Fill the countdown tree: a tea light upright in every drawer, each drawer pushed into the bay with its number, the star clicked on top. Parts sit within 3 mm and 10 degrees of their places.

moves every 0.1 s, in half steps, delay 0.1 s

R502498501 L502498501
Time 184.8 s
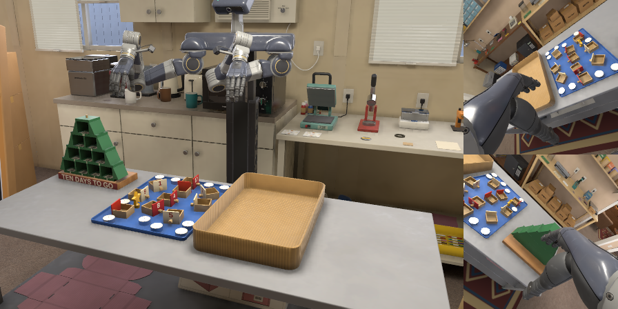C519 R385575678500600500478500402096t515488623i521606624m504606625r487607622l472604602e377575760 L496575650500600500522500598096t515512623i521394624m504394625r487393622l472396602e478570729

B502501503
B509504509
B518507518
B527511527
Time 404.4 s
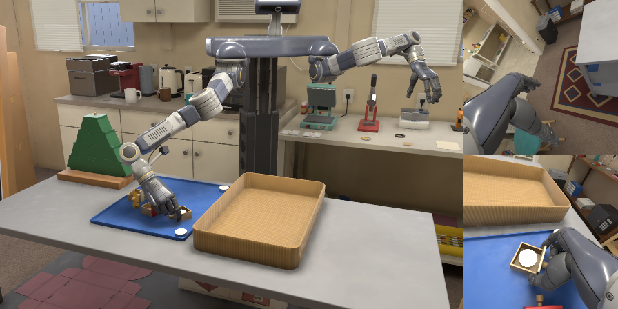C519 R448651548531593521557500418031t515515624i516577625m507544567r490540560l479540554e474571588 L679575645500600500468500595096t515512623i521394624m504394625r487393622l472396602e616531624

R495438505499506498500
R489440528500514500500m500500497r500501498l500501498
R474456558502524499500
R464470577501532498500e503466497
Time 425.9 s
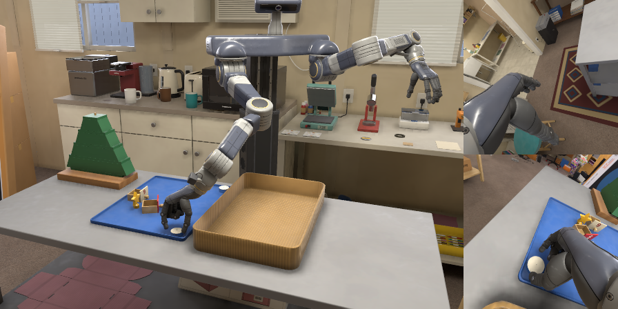C519 R452651525490597476408500539029t515517624i515577625m507544574r490540566l479539560e518580592 L679575645500600500468500595096t515512623i521394624m504394625r487393622l472396602e616530624

R486504504
hold
hold
R501502498
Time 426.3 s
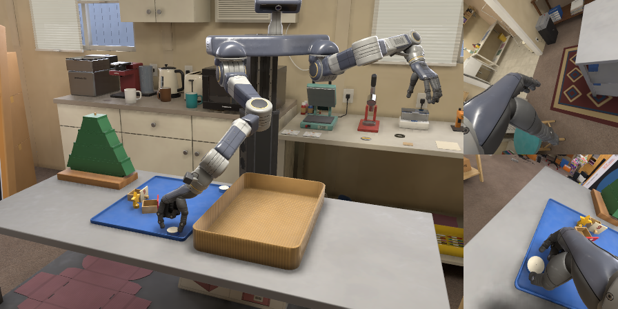C519 R449651526490597476408500539029t515516624i515577625m507544574r490540566l479539560e518580592 L679575645500600500468500595096t515512623i521394624m504394625r487393622l472396602e616530624

hold
R503506495
R507512494
R507514494
hold
R501504498
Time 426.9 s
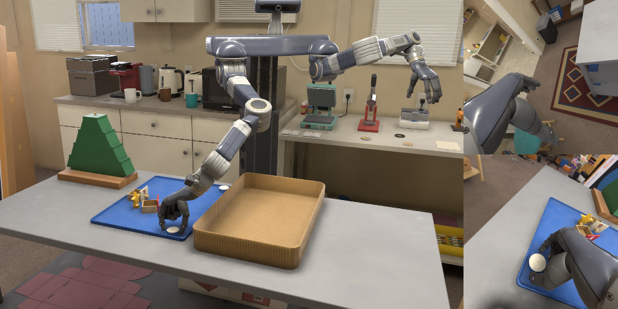C519 R450653525490597476408500539029t515517624i515577625m507544574r490540566l479539560e517581592 L679575645500600500468500595096t515512623i521394624m504394625r487393622l472396602e616530624

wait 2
Rt500509500i500492500
Rt500503500i500498500
Rt500507499i500495499m500500497r500500498l500500498
Rt500504500i500495500m499500500r500499500l501500500
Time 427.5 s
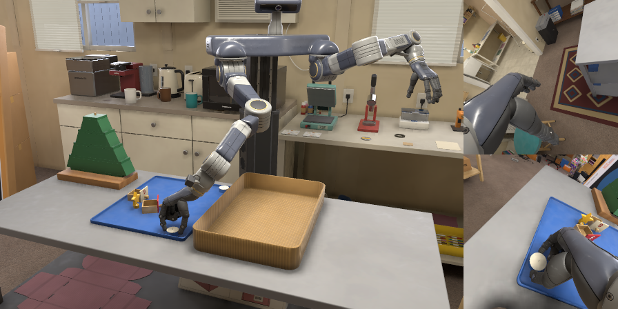C519 R450653525490597476408500539022t515521624i515573625m507544574r490540566l479539560e517581592 L679575645500600500468500595096t515512623i521394624m504394625r487393622l472396602e616530624

Ri500496500
Rt500501500i500499500m500500501r500500501l500500501
Rt500504499i500496499m500500497r500501498l500500498
Rr500500497
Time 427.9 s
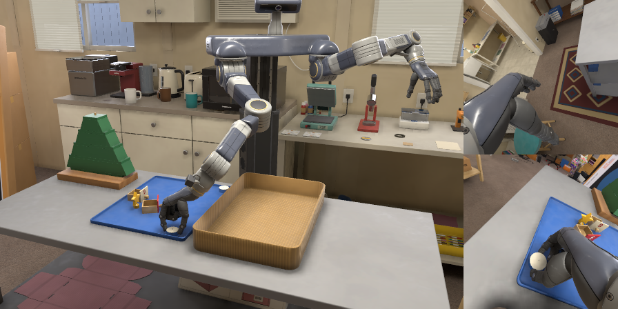C519 R450653525490597476408500539021t515522624i515572625m506544573r490540566l479539559e517581592 L679575645500600500468500595096t515512623i521394624m504394625r487393622l472396602e616530624

R499488498t500506499i500494499m500500497r500500497l501500497
R499458502500502500500m500500497r500500497l500500497
R493446514500512500500i501494499m500500497r500500497
R481454532500526500500m500500497l500501498e513470495
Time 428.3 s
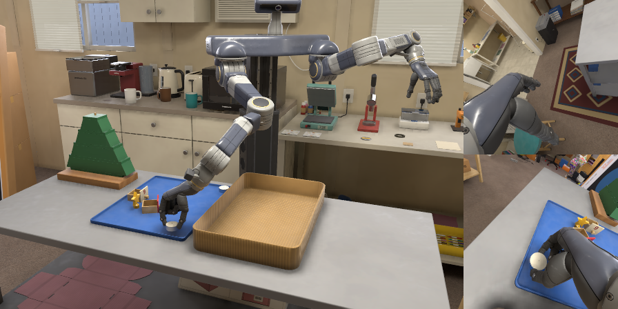C519 R450647526489597476409500541020t515523624i515572625m506544569r490540562l479539556e519579592 L679575645500600500468500595096t515512623i521394624m504394625r487393622l472396602e616530624

R472468544500534500500m500500498r500501498e504474493
R469476549500536500500
R469480549502536499500
R471484549502536499500
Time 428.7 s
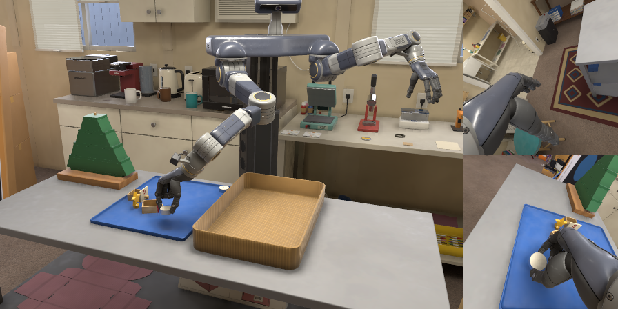C519 R444639537484596479422500562020t515523624i515571625m506544567r490541560l479540554e520574591 L679575645500600500468500595096t515512623i521394624m504394625r487393622l472396602e616530624

R471490547500536500500
R471494547500538500500e481490492
R471500547500538500500e477490490
R471504547502536499500e476496494
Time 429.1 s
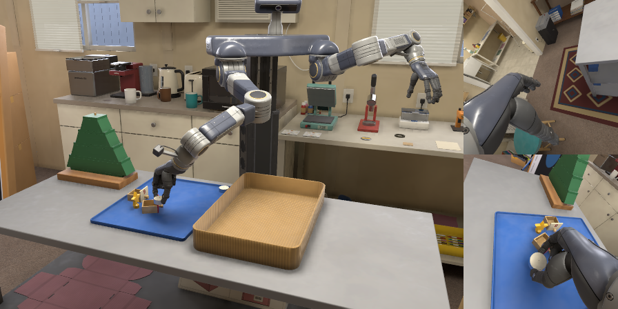C519 R437637548479597485443501582020t515523624i515571625m506544567r490541560l479540554e517573589 L679575645500600500468500595096t515512623i521394624m504394625r487393622l472396602e616530624

R471508549502534499500e471502491
R471512547501534502500e471502493
R474516542501532502500
R478514537502528499500
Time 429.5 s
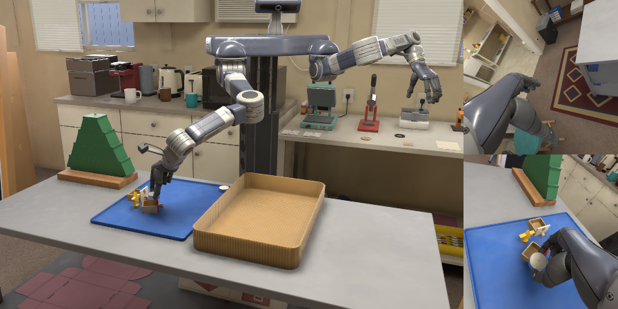C519 R430638559475596491467500594020t515523624i515571625m506544567r490541560l479540554e511573587 L679575645500600500468500595096t515512623i521394624m504394625r487393622l472396602e616530624

R481510530501524498500
R484508525500520500500
R490508517500514500500
hold
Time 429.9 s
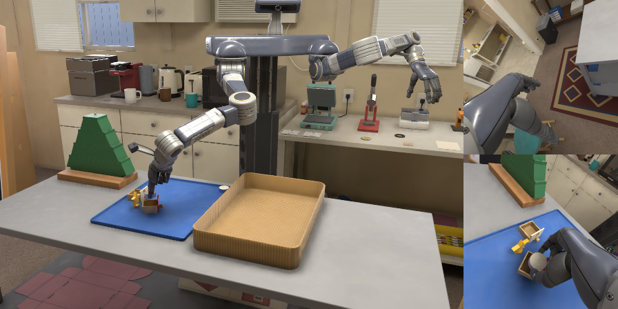C519 R426640566474597496484500599020t515523624i515571625m506544567r490541560l479540554e505574587 L679575645500600500468500595096t515512623i521394624m504394625r487393622l472396602e616530624

hold
hold
hold
R499518498500502500500
R499532498500504500500
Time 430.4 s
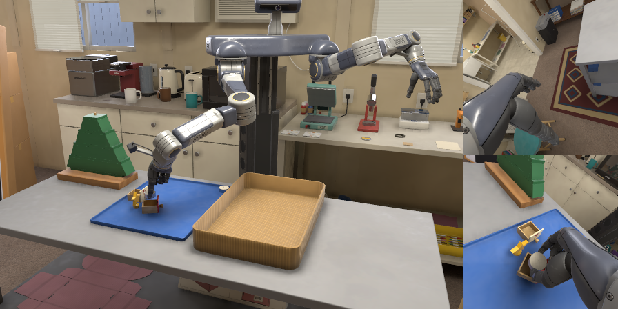C519 R426641567475597496485500599020t515523624i515571625m506544567r490541560l479540554e504574587 L679575645500600500468500595096t515512623i521394624m504394625r487393622l472396602e616530624

R499532498500504500500
R501526496
R501516498e498500501
hold
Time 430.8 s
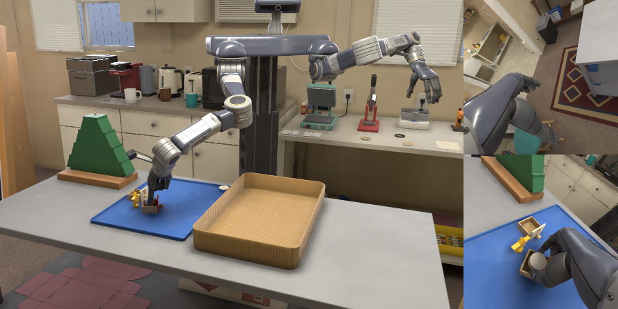C519 R426647567475597497487500599020t515523624i515571625m506544567r490541560l479540554e501577587 L679575645500600500468500595096t515512623i521394624m504394625r487393622l472396602e616530624

hold
hold
Rt501504499i500496499r500501499l500500499
Rt500501500i500499500l500500499
Rt500499500i500501500r500499500l500500501
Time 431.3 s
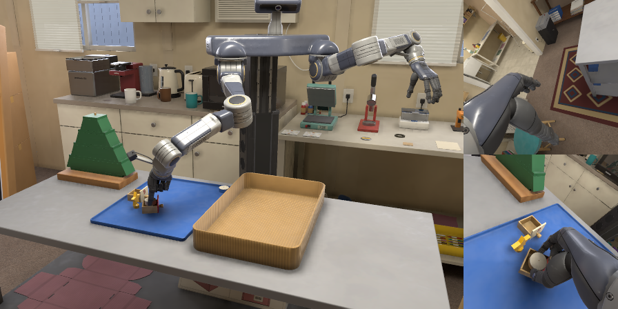C519 R426647567475597497487500599020t515523624i515571625m506544567r490541560l479540554e501577587 L679575645500600500468500595096t515512623i521394624m504394625r487393622l472396602e616530624

Rt500498500i500502500r500499501l500500501
Rt500497500i500503500
Rt500496500i500504500
Rt500489500i500510500m500500503r500500502l500500502
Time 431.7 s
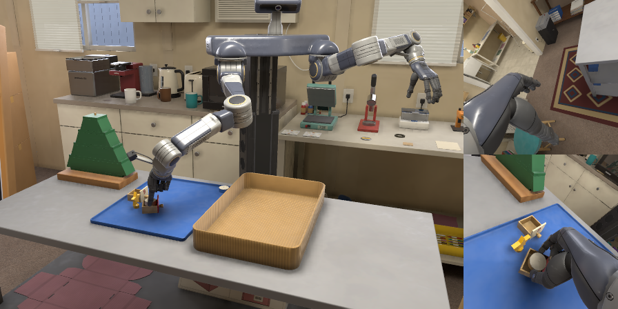C519 R426647567475597497487500599023t515521624i515574625m506544567r490540560l478540555e501577587 L679575645500600500468500595096t515512623i521394624m504394625r487393622l472396602e616530624

Ri500509500m500500505
Rm500500506r500500502
Rr500500502l500500502
hold
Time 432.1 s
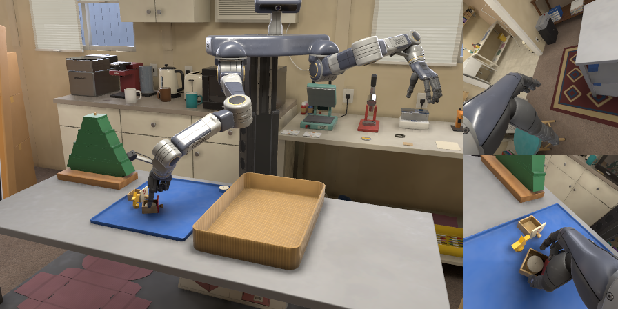C519 R426647567475597497487500599038t515510624i515583625m506544572r491540562l478540556e501577587 L679575645500600500468500595096t515512623i521394624m504394625r487393622l472396602e616530624

Rm500500501r500500502
R501502498501500502500m500500501r500500502l501500501
R508502500499500511500r500500503l501499502
R516502500497500519500l500499501
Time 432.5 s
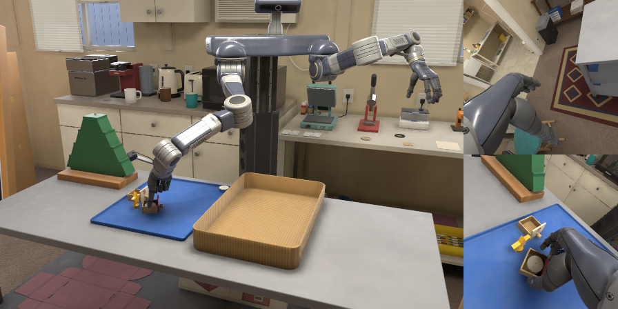C519 R426647567473596497487500599039t515509624i515584625m506544574r491540565l478540558e501577587 L679575645500600500468500595096t515512623i521394624m504394625r487393622l472396602e616530624

R521508501497500521500l500499501
R521516503497500521500
R519524501499500519500
R515526500500500515500
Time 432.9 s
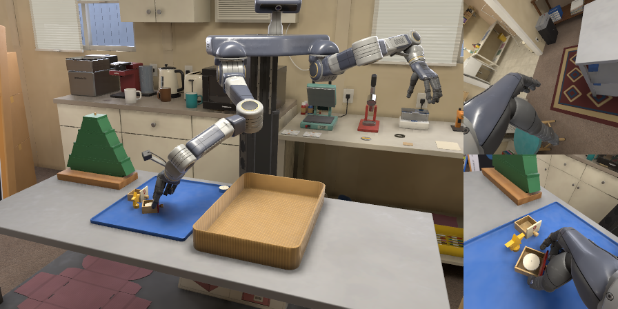C519 R430649567458591494487500599039t515509624i515584625m506544574r491540566l478539560e510582590 L679575645500600500468500595096t515512623i521394624m504394625r487393622l472396602e616530624

R508518498498500509500
R503508497
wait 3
Rt500504500i500495500
Rt500512500i500488500
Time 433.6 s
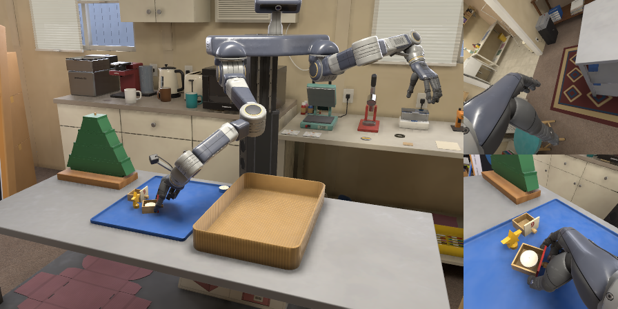C519 R431652567453588494487500599039t515509624i515584625m506544574r491540566l479539560e513585593 L679575645500600500468500595096t515512623i521394624m504394625r487393622l472396602e616530624

Ri500488500
Rt500499500i500498500
Rt501511498i502488498m500500499r500500498l500500499
Rt502525495i503475494m500500497r500500497l501500497
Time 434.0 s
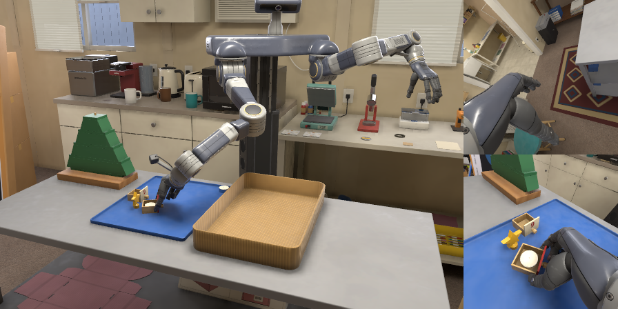C519 R431652567453588494487500599033t515513625i515579626m506544574r491540566l479539560e513585593 L679575645500600500468500595096t515512623i521394624m504394625r487393622l472396602e616530624

Rt503536491i504467490
Rm500500497r500500497l501501497
Rt503536491i504466490m500500497r499500497l501501497
Rm500500497
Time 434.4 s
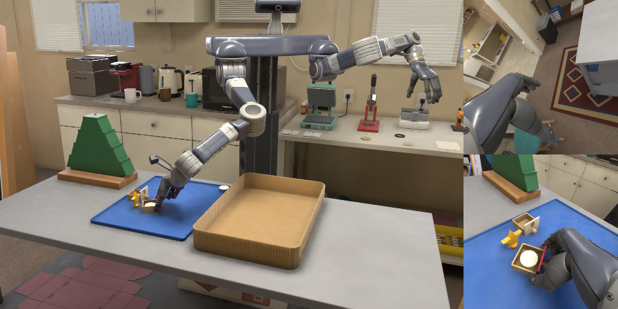C519 R431652567453588494487500599031t515515624i515577625m506544571r491540563l479539556e513585593 L679575645500600500468500595096t515512623i521394624m504394625r487393622l472396602e616530624

R501498498m500500497r500500497l500500498
R501486498e507486496
R501470498t503536490m500500497r500501497l500500498e513478495
R502448499e519474493
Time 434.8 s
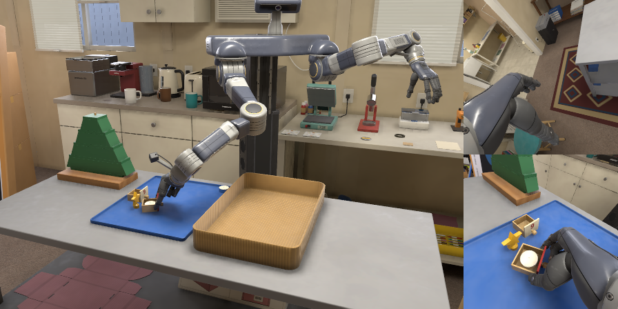C519 R431650567453588494487500599031t515515624i515577625m506544567r490540560l479540554e514584592 L679575645500600500468500595096t515512623i521394624m504394625r487393622l472396602e616530624

R499432502501500502500m500500497r500501498l500501498e526472497
R492424519499496502500e535472501
R484426541499492502500m500501498r500501498e543474507
R476444566501486502500e545484513
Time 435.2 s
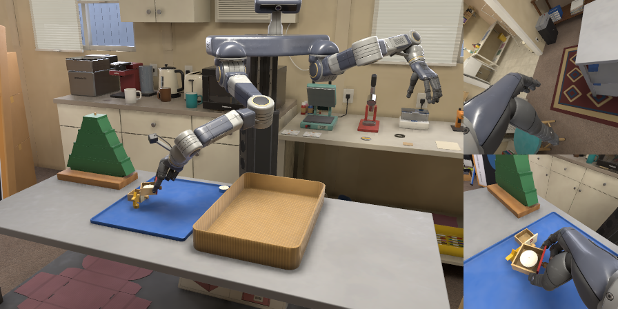C519 R430634571453588492485501599030t515515624i515577625m506544564r490541557l479541552e519578592 L679575645500600500468500595096t515512623i521394624m504394625r487393622l472396602e616530624

R468464585501482502500r499501499l500501499e542494518
R466474593501480502500e533496516
R464474594502480501500e525492510
R464474594502482499500e511490501
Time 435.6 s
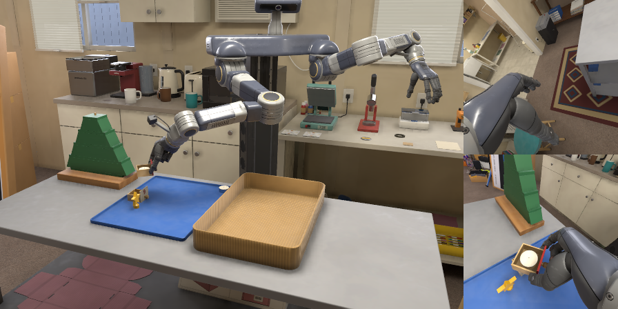C519 R423625590454587485471501596031t515515624i515577625m506545563r490542556l478542551e528575595 L679575645500600500468500595096t515512623i521394624m504394625r487393622l472396602e616530624

R466472593500482500500e500480494
R466474593500480500500e488470485
R464474594502480499500e466460474
R464474594502480501500e450454467
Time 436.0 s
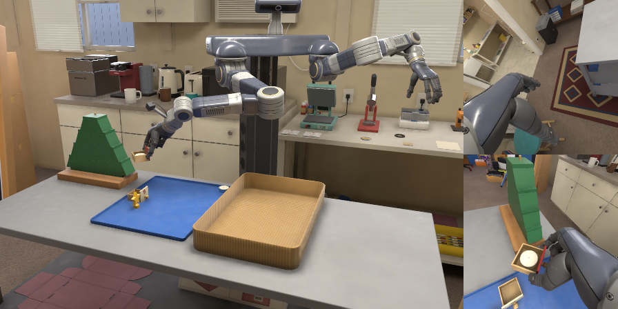C519 R415619611457588478457502590031t515515624i515577625m506545563r490542556l478542551e528571593 L679575645500600500468500595096t515512623i521394624m504394625r487393622l472396602e616530624

R466474593502480501500e434474470
R466474593502480499500e417514474
R464472592500480500500e397540479
R462472591501478502500e373548489
